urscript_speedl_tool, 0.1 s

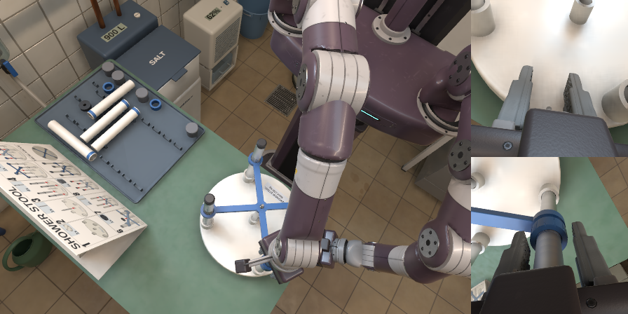R 164 763 86, 0 100 0, 44 0 -90, 48. L 264 922 158, -81 53 23, 28 0 96, 36. Base. Camera 968, 9 90 42, 99 -10 0

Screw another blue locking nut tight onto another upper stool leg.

speedl(in_tool([-0.002, -0.002, 0.005, -0.04, -0.01, -2.09]), a=5) # right
rq_move(125) # right
speedl(in_tool([0.000, 0.000, 0.000, 0.00, 0.00, 0.00]), a=5) # left
rq_move(156) # left
set_base([0.000, 0.000, 0.00])
